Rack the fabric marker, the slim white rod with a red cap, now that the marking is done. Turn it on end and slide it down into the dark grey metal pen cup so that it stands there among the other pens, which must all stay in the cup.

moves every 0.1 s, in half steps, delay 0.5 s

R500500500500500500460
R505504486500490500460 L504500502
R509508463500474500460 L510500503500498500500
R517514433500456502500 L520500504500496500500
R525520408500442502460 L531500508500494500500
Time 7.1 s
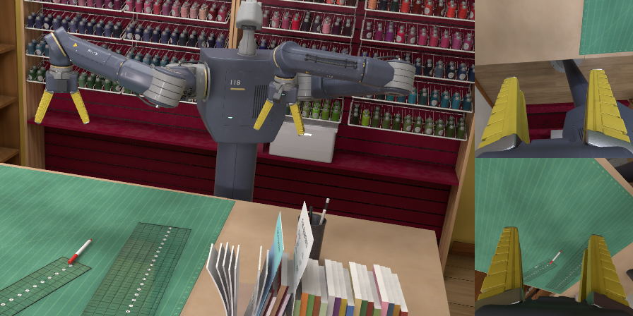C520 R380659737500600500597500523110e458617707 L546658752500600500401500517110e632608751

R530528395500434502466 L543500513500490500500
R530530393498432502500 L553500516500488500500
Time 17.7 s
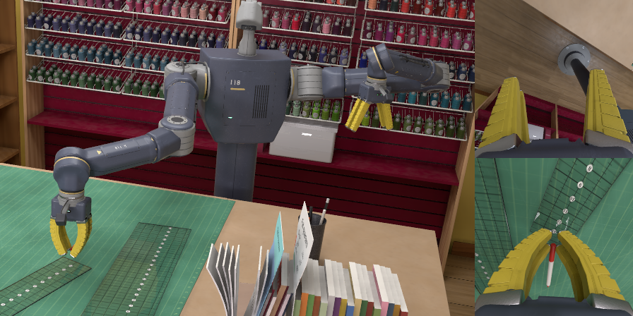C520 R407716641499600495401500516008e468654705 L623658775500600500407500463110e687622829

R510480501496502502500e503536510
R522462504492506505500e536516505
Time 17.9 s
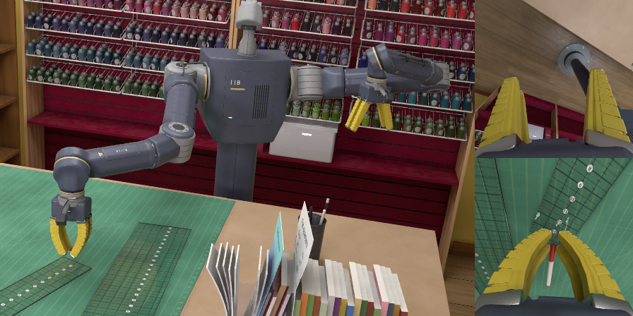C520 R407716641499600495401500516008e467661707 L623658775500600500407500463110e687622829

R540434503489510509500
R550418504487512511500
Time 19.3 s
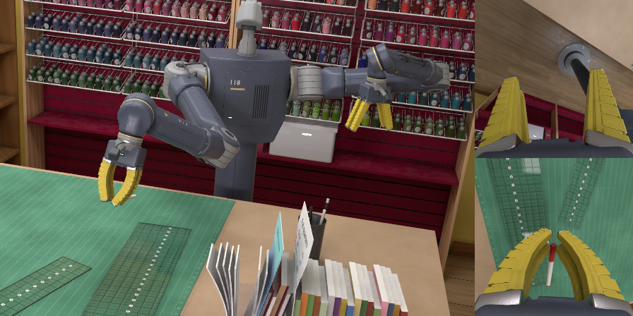C520 R435676643478594473407488534008e501661713 L623658775500600500407500463110e687622829

R585438510485502509500e523520518
R591440511483500509500e525518518
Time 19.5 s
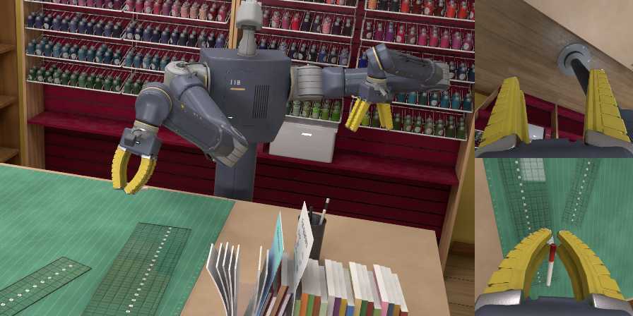C520 R443668643473591469408486537008e507660715 L623658775500600500407500463110e687622829

R591448515483498509500e532518524
R594452517481498509500e526524522
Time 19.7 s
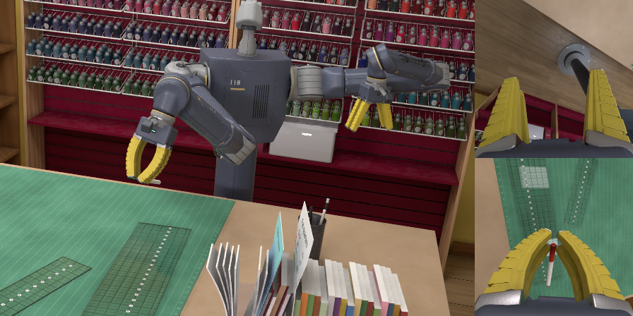C520 R451659643469588465409484539008e512659718 L623658775500600500407500463110e687622829

R596458523479498510500e524528524
R598466527479496510500e520534525
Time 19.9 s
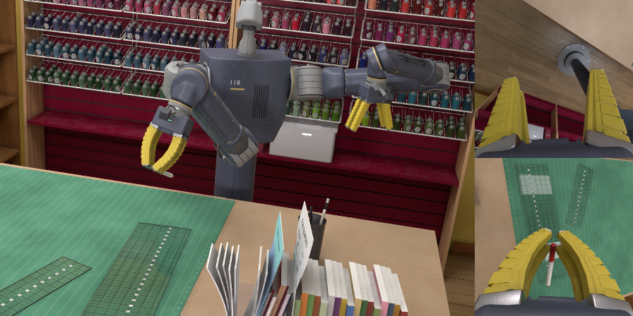C520 R460652644465585460410482541008e515662720 L623658775500600500407500463110e687622829

R601474531479494508500e514538523
R601478533479492508500e512540523
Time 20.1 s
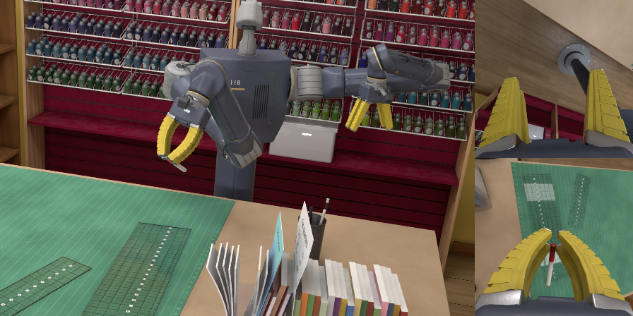C520 R469646645462581455411482542008e517664722 L623658775500600500407500463110e687622829

R599486535476492506500e499546518
R601492537474492506500e495548518
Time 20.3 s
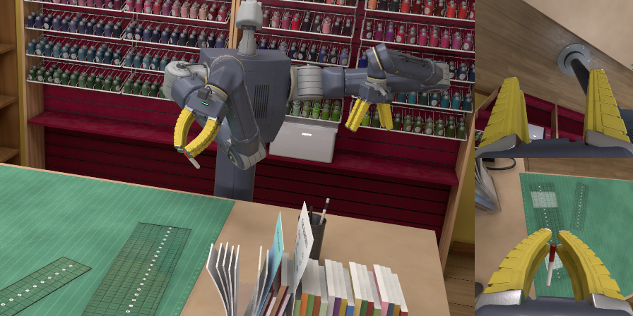C520 R479640647459576449412482543008e520666724 L623658775500600500407500463110e687622829

R599500537474490506500e497548520
R599502539474488504500e497544520
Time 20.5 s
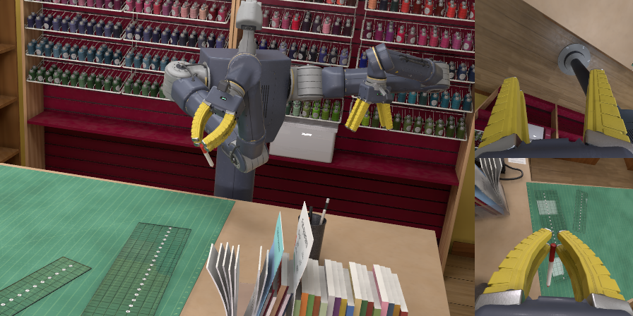C520 R490636650457570443412482543008e523670727 L623658775500600500407500463110e687622829

R599506541474488502500e493540517
R599508539474490502500e487534511
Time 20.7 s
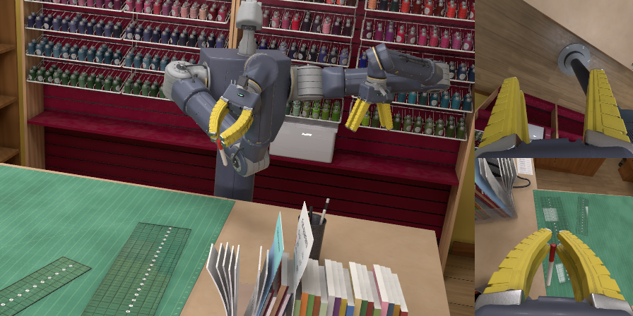C520 R501634654457564436411483543008e524674729 L623658775500600500407500463110e687622829

R601510537474488502500e482528503
R601508537472488502500
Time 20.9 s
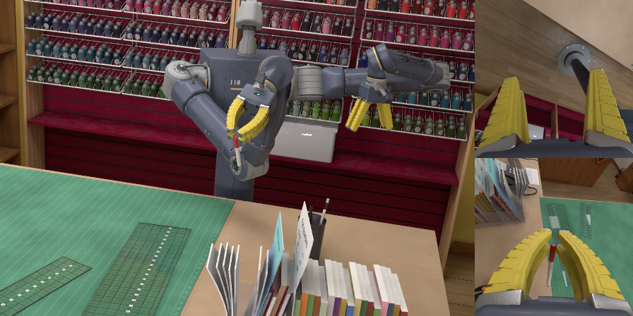C520 R511633658457556429410485542008e524679731 L623658775500600500407500463110e687622829

R601508535472488502500e488516501
R603508532472486500500e490506497
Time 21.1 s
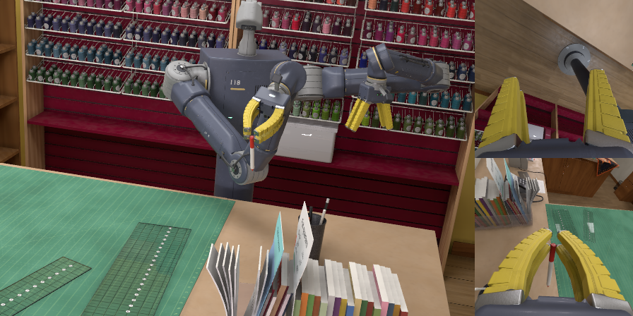C520 R522633662459548422409487539008e524684734 L623658775500600500407500463110e687622829

R592504527476488500500e489494489
R578502520480490499500
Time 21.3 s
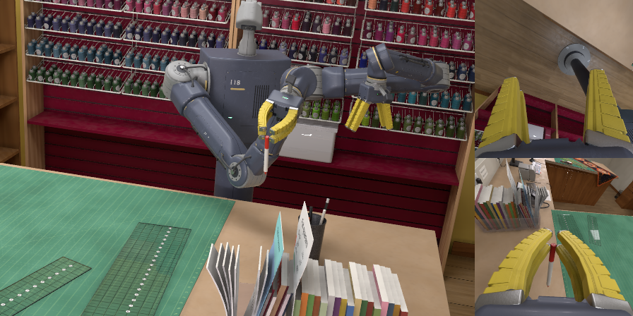C520 R533633667462539416408490537008e522688735 L623658775500600500407500463110e687622829

R559502514484492499500
R543500509488492499500
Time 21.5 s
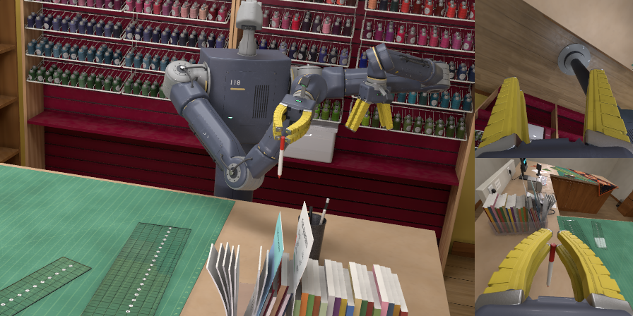C520 R546634672466528410406493534008e520690735 L623658775500600500407500463110e687622829

R522500502
R508500499498498500500
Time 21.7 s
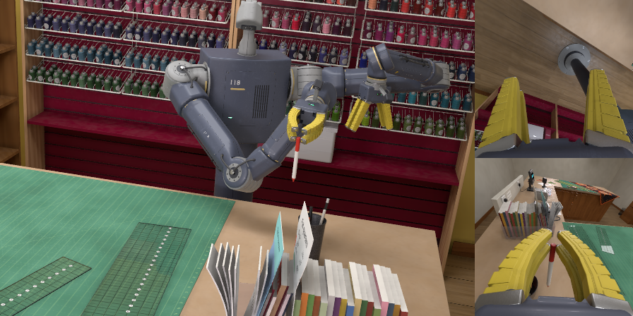C520 R555635675469521407405496531008e520691735 L623658775500600500407500463110e687622829

hold
hold
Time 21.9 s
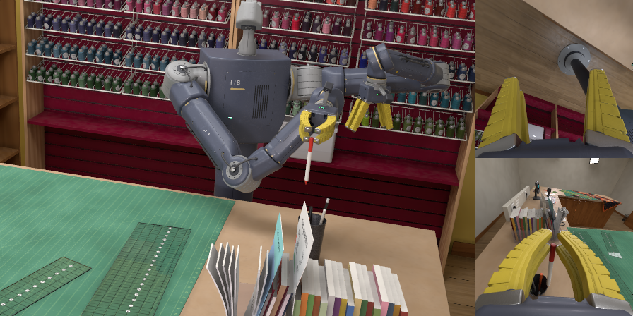C520 R563635677472513405404498528008e520689734 L623658775500600500407500463110e687622829

hold
R507500491498506504500
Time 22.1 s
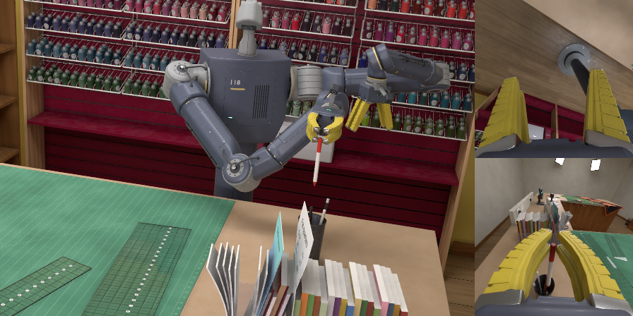C520 R568635678475508404403500525008e519688733 L623658775500600500407500463110e687622829

R515500481497514510500
R522504472493524515500
